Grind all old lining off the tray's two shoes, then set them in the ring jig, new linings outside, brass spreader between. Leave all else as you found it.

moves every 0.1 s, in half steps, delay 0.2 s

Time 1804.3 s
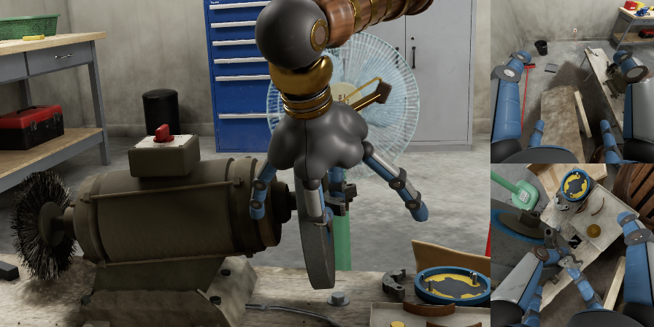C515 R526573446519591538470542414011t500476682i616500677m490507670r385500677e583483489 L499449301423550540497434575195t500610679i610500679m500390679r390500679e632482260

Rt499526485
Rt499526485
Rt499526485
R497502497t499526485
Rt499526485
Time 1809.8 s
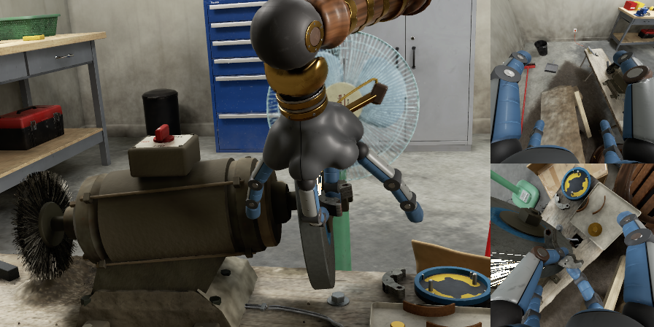C515 R525573446519591538469542415011t500476682i616500677m491507670r385500677e582483488 L500449301423550540497434575195t500610679i610500679m500390679r390500679e632482260

R508500494499498499500
R509496484
R505494474
R502496477
hold
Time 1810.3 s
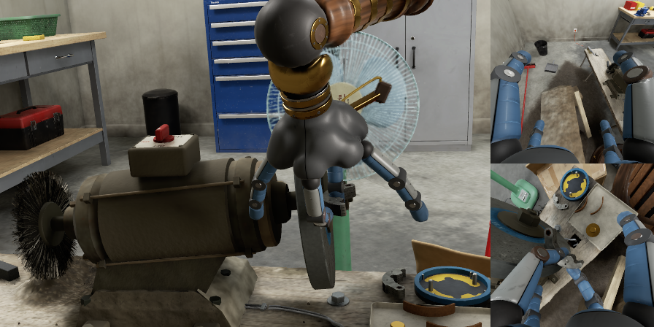C515 R527572443519591537470541414011t500477682i616500677m491507670r385500677e583484488 L499449301423550540497434575195t500610679i610500679m500390679r390500679e632482260

hold
hold
hold
hold
hold
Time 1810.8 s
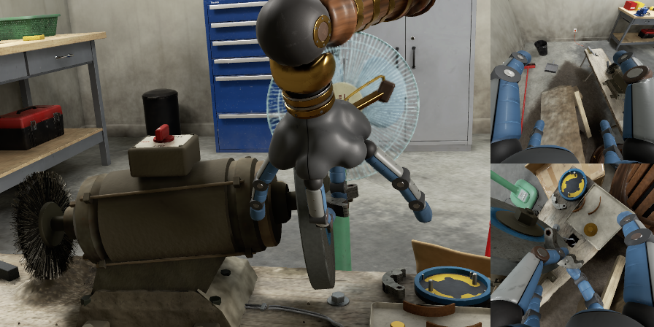C515 R527572442519591537470541414011t500477682i616500677m491507670r385500677e583484487 L499449301423550540497434575195t500610679i610500679m500390679r390500679e632482260

hold
hold
Rt500527484m511484490
hold
R500496497
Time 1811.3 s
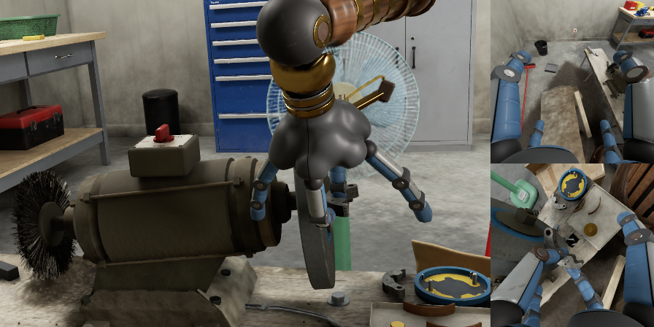C515 R527572442519591537470541414011t500477682i616500677m491507670r385500677e583484487 L499449301423550540497434575195t500610679i610500679m500390679r390500679e632482260

R507470487
R514442477500498500500
R522432482491482497500e508478544
R527436495483464495500e511460573
R529442508477450495500e515444594
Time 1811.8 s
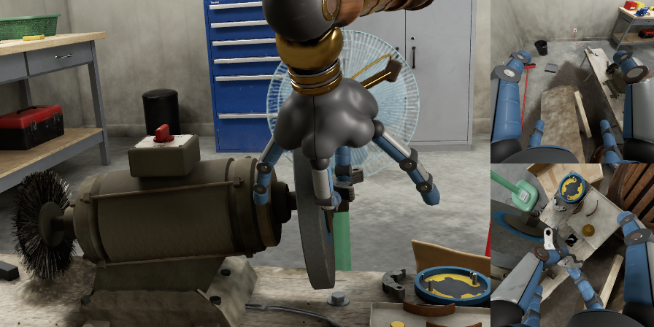C515 R530561439517592535475539411011t500477682i616500677m491507670r385500677e584482491 L499449301423550540497434575195t500610679i610500679m500390679r390500679e632482260

R531450513473442497500e521432603
R533454515474440498500e524420608
R534454516475438501500e526412604
R536454515477436503500e546420594
R536454515479436505500e584442574
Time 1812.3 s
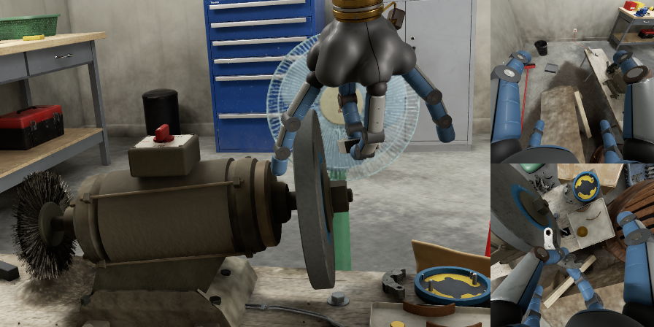C515 R538547442503598519526517405011t500477682i616500677m491507670r385500677e587465515 L499449301423550540497434575195t500610679i610500679m500390679r390500679e632482260

R533454515482436508500e612456556
R530456515485440510500e617460545
R519474507490464507500e580470529
R504492501e536484515
Re513492507
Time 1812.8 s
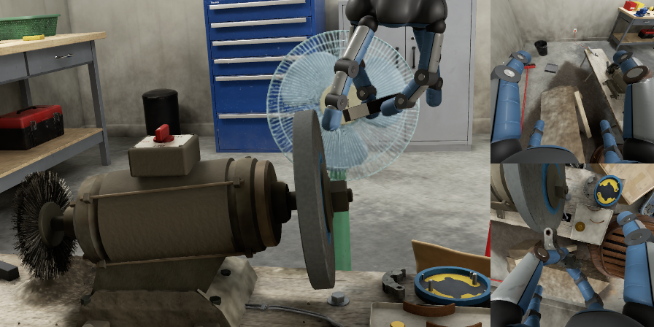C515 R547536445490599501570508429011t500477682i616500677m491507670r385500677e609454528 L500449301423549540497434575195t500610679i610500679m500390679r390500679e632482260

R496502499501500499500
hold
hold
Rt499526485m511483490
hold
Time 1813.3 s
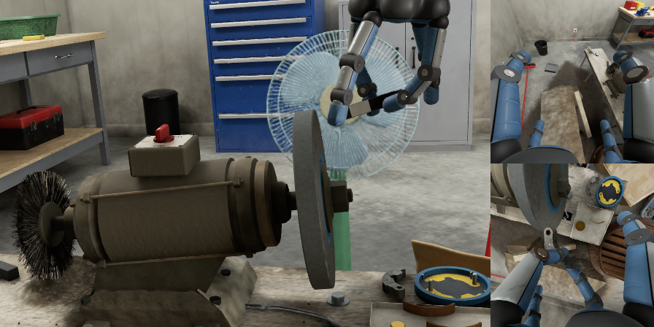C515 R546536445490600501571508430011t500477682i616500677m491507670r385500677e609454528 L499449301423550540497434575195t500610679i610500679m500390679r390500679e632482260

hold
hold
hold
hold
hold
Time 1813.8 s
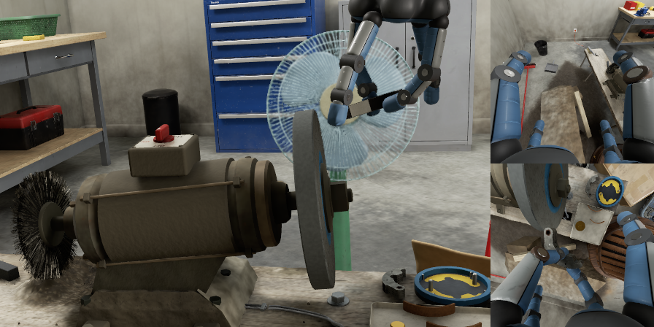C515 R546536445490600501570508429011t500476682i616500677m491507670r385500677e609454528 L499449301423550540497434575195t500610679i610500679m500390679r390500679e632482260

hold
Rt499526485m511482489
hold
hold
hold
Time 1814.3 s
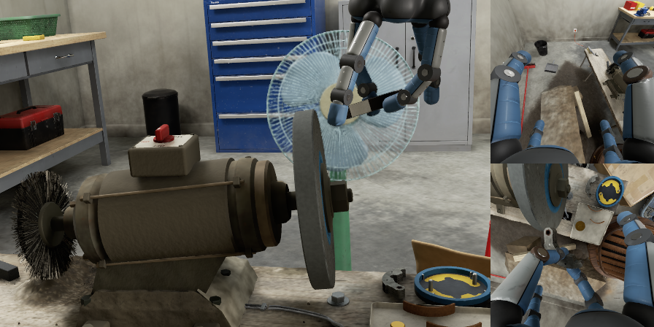C515 R546536445490600501570508429011t500476682i616500677m491507670r385500677e609454528 L499449301423550540497434575195t500610679i610500679m500390679r390500679e632482260

hold
hold
hold
hold
hold
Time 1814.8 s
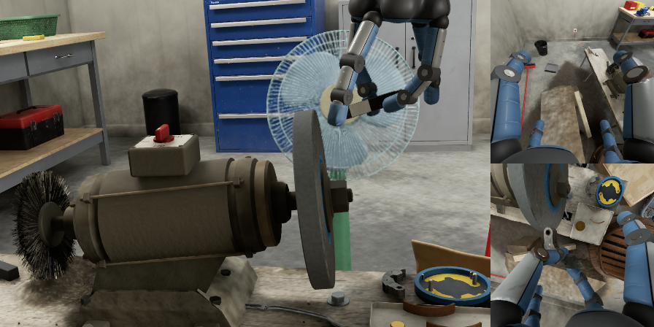C515 R546536445490600501570508429011t500476682i616500677m491507670r385500677e609454528 L499449301423550540497434575195t500610679i610500679m500390679r390500679e632482260

hold
hold
hold
Rt499526485m512482488
hold
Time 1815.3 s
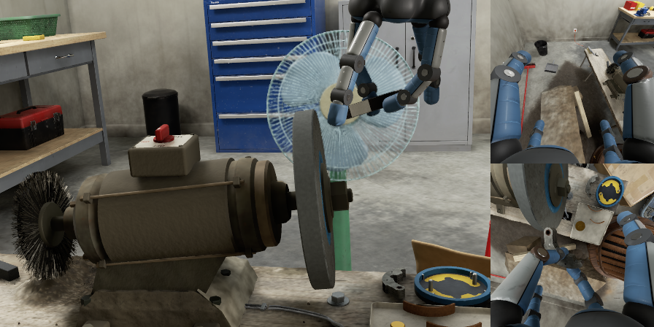C515 R546536445490600501570508429011t500476682i616500677m491507670r385500677e609454528 L499449301423550540497434575195t500610679i610500679m500390679r390500679e632482260

hold
hold
hold
R470496502503530497500
R441490507505560491500
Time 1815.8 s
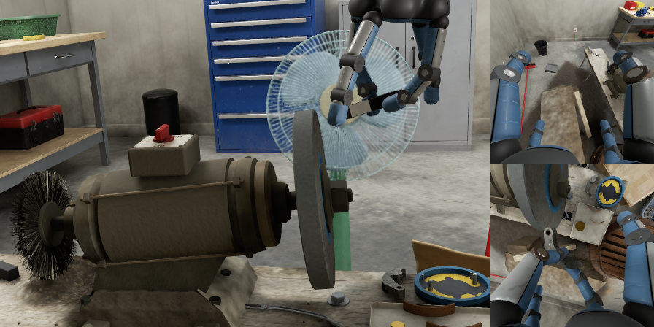C515 R546536445490600501570508429011t500476682i616500677m491507670r385500677e609454528 L499449301423550540497434575195t500610679i610500679m500390679r390500679e632482260

R428488509508572488500
R427488513510570490500e470562436
R423492523511568491500e444526466
R418494538510564490500e426490499
R415498558503544489500e444476513
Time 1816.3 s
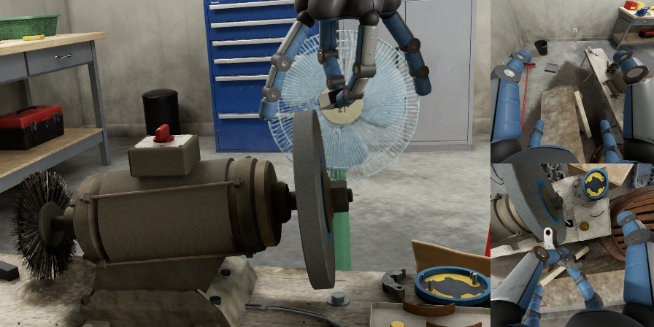C515 R529533450503599510518509402011t500476682i616500677m491507670r385500677e600470513 L499449301423550540496434575195t500610679i610500679m500390679r390500679e632482260

R420504576495524490500e472478515
R423508584491516492500e482480516
R425508586491512492500
R425508586491512489500
R427510583491512489500
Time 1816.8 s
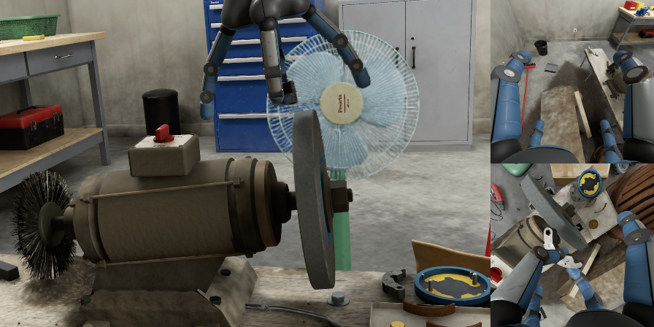C515 R508534470517599503492505400011t500476682i616500677m491507670r385500677e587465515 L500449301423550540497434575195t500610679i610500679m500390679r390500679e632482260

R437518570494510492500
R451524555497508494500
R471532528t499526485m512481487
R486534506
R486524492501500501500t499526485
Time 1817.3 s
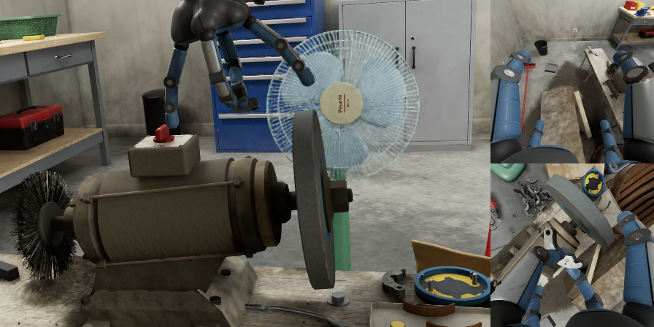C515 R494539486525597495484499401011t500476682i616500677m491507670r385500677e575460515 L499449301423550540496434575195t500610679i610500679m500390679r390500679e632482260

R476508488t499526485
R469502492t499526485
R466502498t499525485
R468502508t499525486
R469502515t499525486
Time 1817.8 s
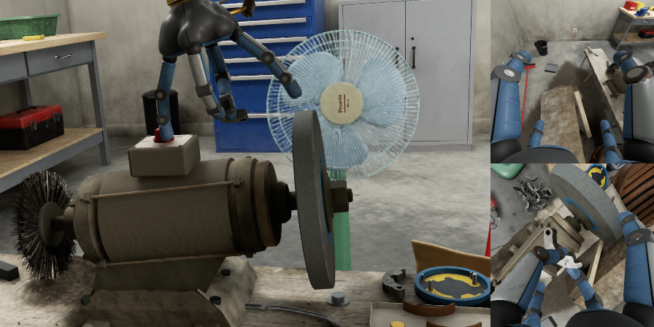C515 R488542485525597495483500401010t500476682i616500677m491507670r398499682e569459513 L500449301423550540497434575195t500610679i610500679m500390679r390500679e632482260

R476498516t499526486
R483490515t499526486
R492472512t499526486
R500460514t499525485
R512474534t499525485
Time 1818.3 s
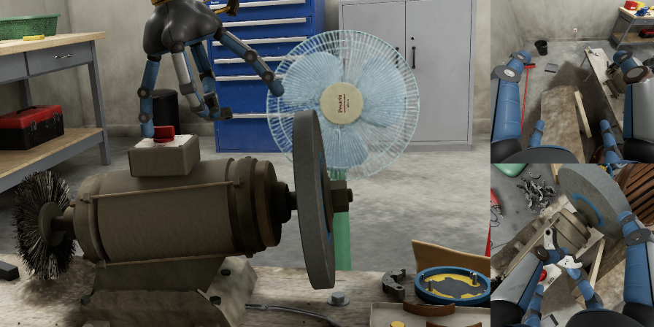C515 R483539489525597495484499401011t500476682i616500677m491507670r386500678e565456513 L499449301423550540496434575195t500610679i610500679m500390679r390500679e632482260

R518494550t499525485
R514504538t499525485
Rt499525485
R499502499t499525486
R497500497501500499500t499525486
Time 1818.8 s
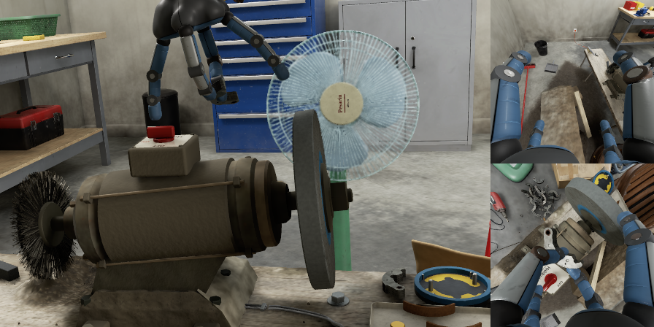C515 R486536498525597495484499401011t500476682i616500677m491507670r385500677e569454518 L499449301423550540497434575195t500610679i610500679m500390679r390500679e632482260

R499500499t499525486
Rt499525485m513481486
Rt499525485
Rt499525486
Rt499525486
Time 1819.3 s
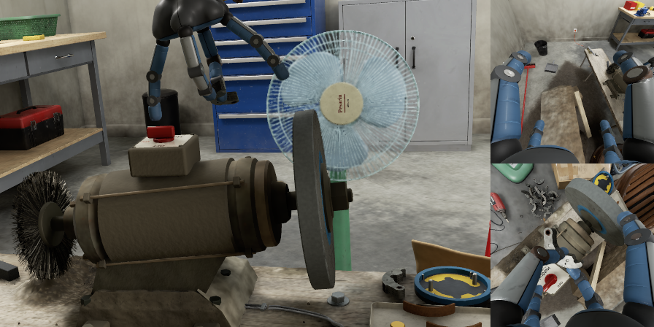C515 R486536498525597496484500401010t500476682i616500677m491507670r385500677e569454517 L499449301423550540497434575195t500610679i610500679m500390679r390500679e632482260

Rt499525486
Rt499525486
Rt499525486
Rt499525486
Rt499525486
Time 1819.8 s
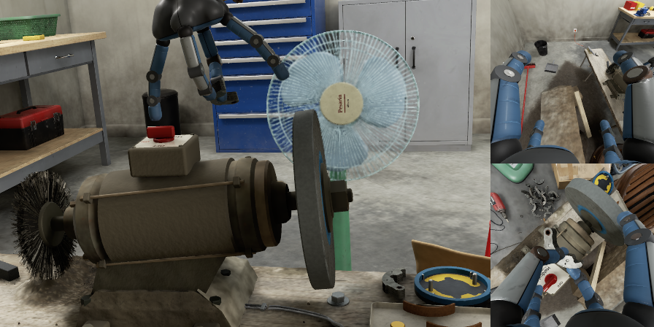C515 R486536498525597496484500401010t500476682i616500677m491507670r385500677e569454517 L499449301423550540497434575195t500610679i610500679m500390679r390500679e632482260

R500512497t499525486e505510494
R500528497t499525486
R496532493t499525486
R488524489t499525486
R485512483t499525486
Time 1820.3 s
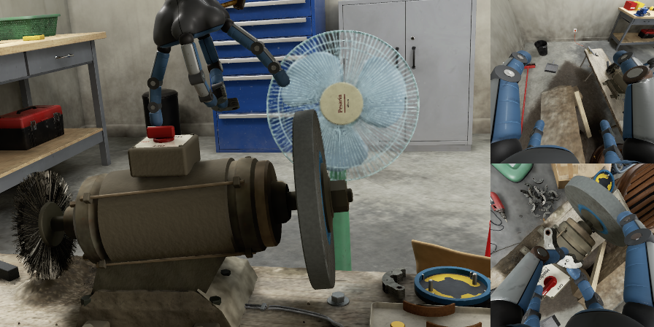C515 R486540497525597495483500401010t500476682i616500677m491507670r385500677e568456515 L499449301423550540497434575195t500610679i610500679m500390679r390500679e632482260

R484504476t499525486
R488500472t499525486
R492500468t499525486
R498500465t499525486
R503500462t499525486
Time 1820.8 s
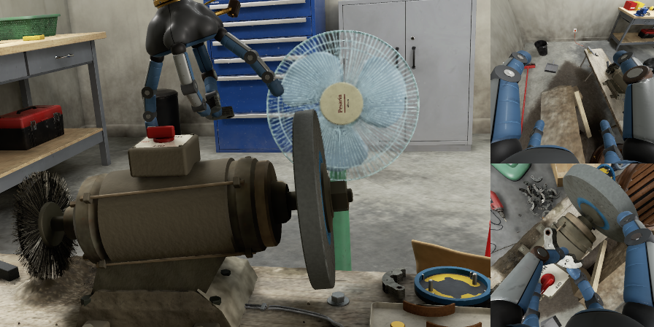C515 R483542493525597496481501402010t500476682i616500677m491507670r387489678e565456513 L499449301423550540497434575195t500610679i610500679m500390679r390500679e632482260

R507498463t499525486
R511494471t499525486
R507476487t499525486m513480486
R499456499t499525486
R494460503t499525486
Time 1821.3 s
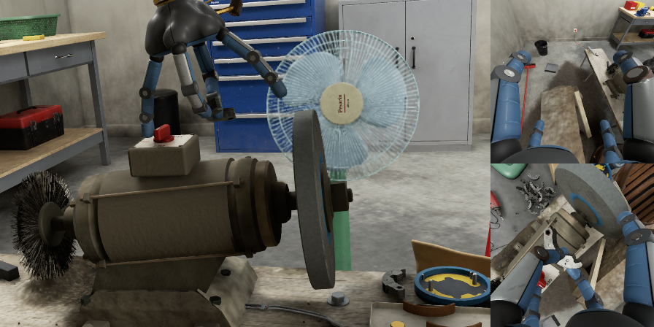C515 R485539487525597496483500401010t500476682i616500677m491507670r384499677e566457513 L500449300423550540496434575195t500610679i610500679m500390679r390500679e632482260

Rt499525486
Rt499525486
Rt499525486
Rt499525486
Rt499525486
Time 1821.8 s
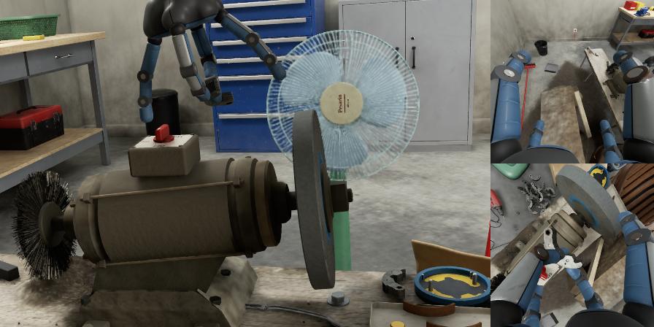C515 R484534487525597496484500401010t500476682i616500677m491507670r385500677e566455514 L499449301423550540497434575195t500610679i610500679m500390679r390500679e632482260

R511498486501498501500t499525486
R547496453506494505500t499525486
R580496424509490511500t499525486e581542505
R594496410510488512500t499525486
R594494410509488511500t499525486
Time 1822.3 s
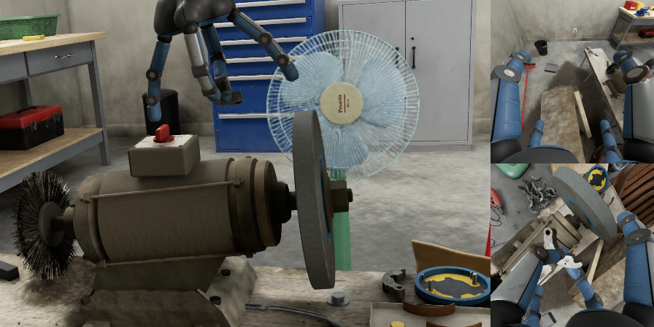C515 R493534479521598500488503401010t500476682i616500677m491507670r385500677e575460515 L499449301423550540497434575195t500610679i610500679m500390679r390500679e632482260

R592496411509486511500t499525486
R592500411510486510500t499525486
R592504411512486508500t499525486
R584518414513484507500t499525486
R564550423514480505500t499525486
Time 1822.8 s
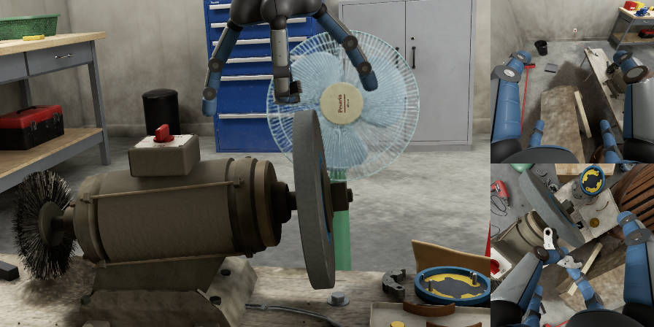C515 R519533456507599511499512401010t500476682i616500677m491507670r385500677e591468513 L499449301423550540497434575195t500610679i610500679m500390679r390500679e632482260

R543578434518478504500t499525486
R531592444520478502500t499525486
R525596447520478502500t499525486
R527596448520476502500t499525486
R523584456517480502500t499525486e500536450
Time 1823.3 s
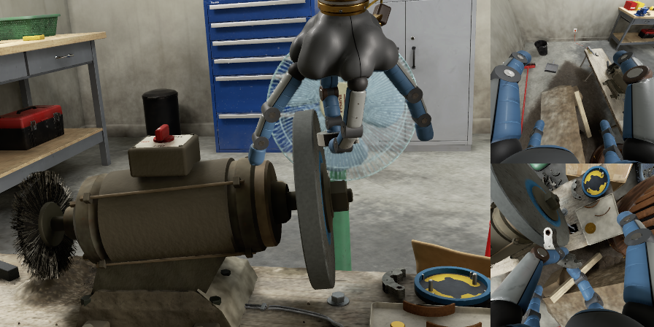C515 R531552439499596529518528406010t500476682i616500677m491507670r385500677e586474504 L499449301423550540496434575195t500610679i610500679m500390679r390500679e632482260

R512546473510488501500t499525486e518526470
R504512490t499525486
R499500499t499525486
Rt499525486
Rt499525486
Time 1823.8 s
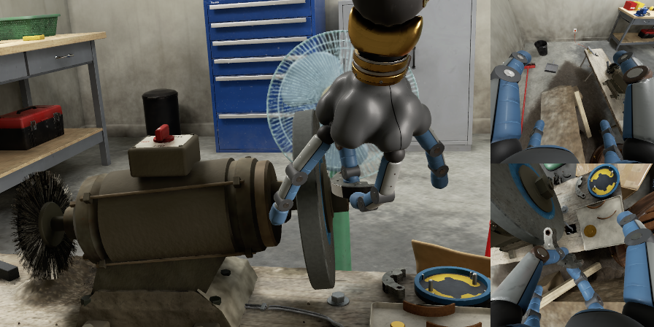C515 R534563434495593536527536411010t500476682i616500677m491507670r385500677e585479496 L499449301423550540497434575195t500610679i610500679m500390679r390500679e632482260

Rt499525486
Rt499525486
Rt499525486
Rt499525486
Rt499525486
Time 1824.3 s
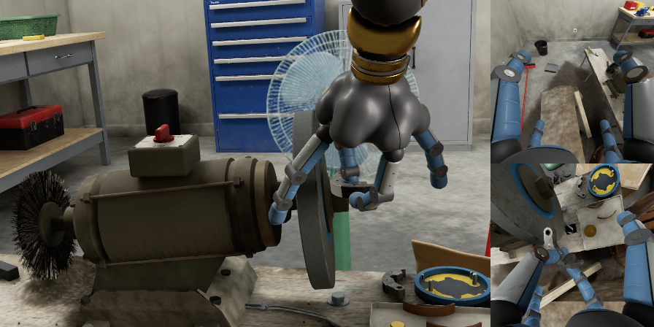C515 R534563433495593536527536411010t500476682i616500677m491507670r385500677e585479496 L499449301423550540497434575195t500610679i610500679m500390679r390500679e632482260

Rt499525486m513480485
R497506509t499525486
R497516530500498500500t499525486
R497524547500496500500t499525486
R497524550t499525486
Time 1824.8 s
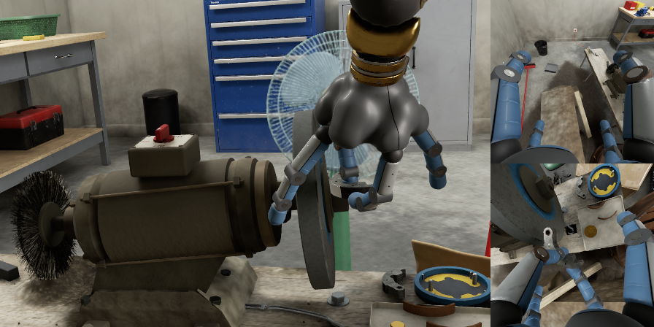C515 R534565436495593536527536411010t500476682i616500677m491507670r385500677e586478498 L499449301423550540497434575195t500610679i610500679m500390679r390500679e632482260

R497522544501498499500t499525486
R497516533t499525486
R498510520t499525486
Rt499525486
R497502500t499525486
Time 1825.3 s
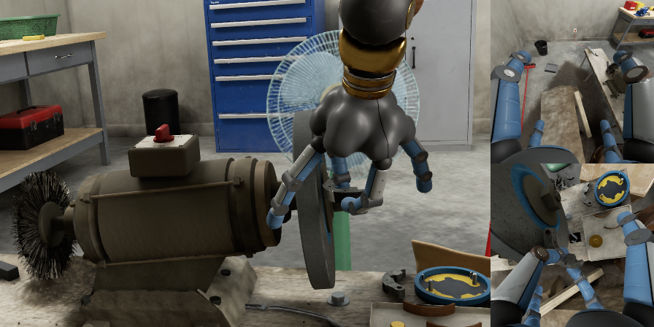C515 R533570447495593536529536411010t500476682i616500677m491507670r385500677e588474505 L499449301423550540497434575195t500610679i610500679m500390679r390500679e632482260

Rt499525486
Rt499525486
Rt499525486
Rt499525486
Rt499525486
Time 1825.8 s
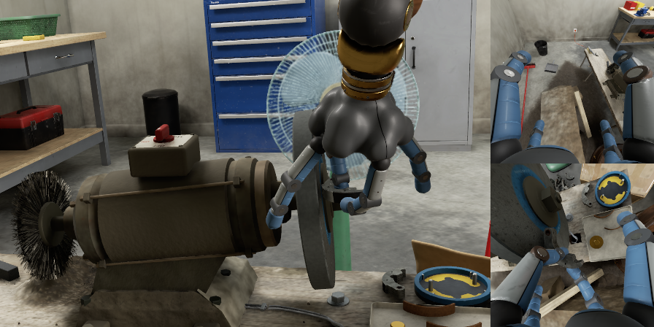C515 R533570447495593536529536411010t500476682i616500677m491507670r385500677e588474505 L499449301423550540497434575195t500610679i610500679m500390679r390500679e632482260

Rt499525486
Rt499525486
Rt499525486
Rt499525486
Rt499525486
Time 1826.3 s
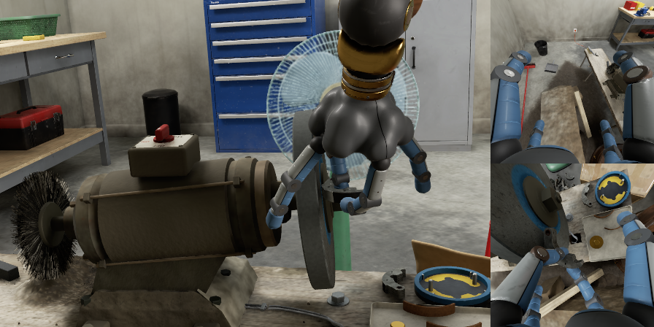C515 R533570447494593536529536411010t500476682i616500677m491507670r385500677e588474505 L499449301423550540497434575195t500610679i610500679m500390679r390500679e632482260

Rt499525486
Rt499525486
Rt498525486
Rt498525486m513479485
Rt498525486
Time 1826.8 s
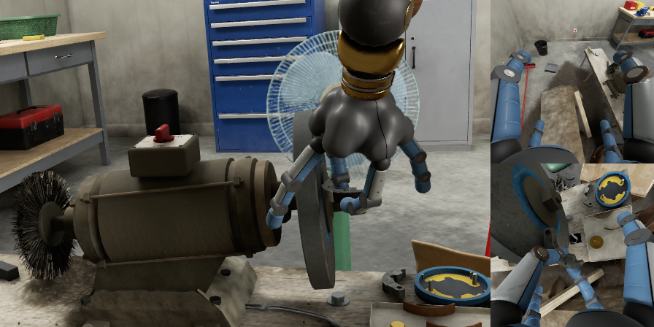C515 R533570447494593536529536411010t500476682i616500677m491507670r385500677e588474505 L499449301423550540497434575195t500610679i610500679m500390679r390500679e632482260

Rt498525486
Rt498525486
Rt498525486
R493502499t498525486
R489502500500500503500t498525486
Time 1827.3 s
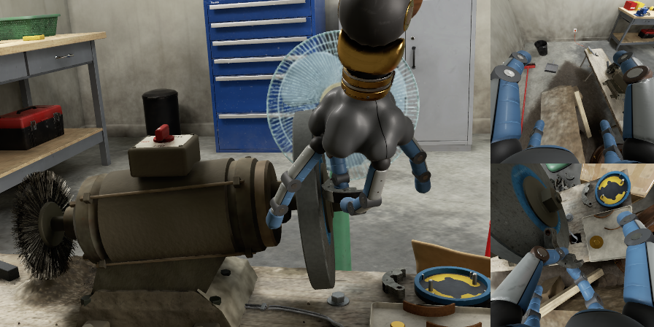C515 R533570447494593536529536411010t500476682i616500677m491507670r385500677e588474505 L499449301423550540497434575195t500610679i610500679m500390679r390500679e632482260

R487502499t498525487
R490502499t498525487
Rt498524487
Rt498524486
Rt498524486
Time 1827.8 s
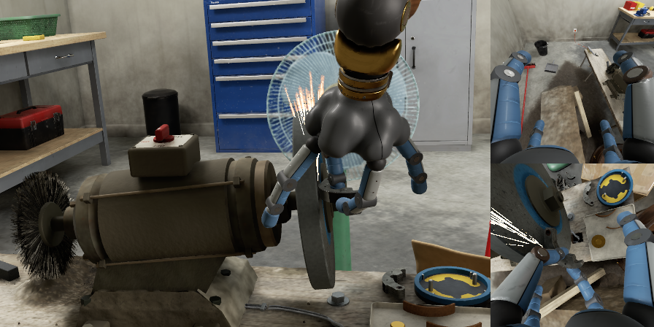C515 R532570448494593536528537411010t500476682i616500677m491507670r385500677e588474505 L500449301423550540497434575195t500610679i610500679m500390679r390500679e632482260

Rt498524486
Rt498524486
Rt498524486
Rt498524486
Rt498524486
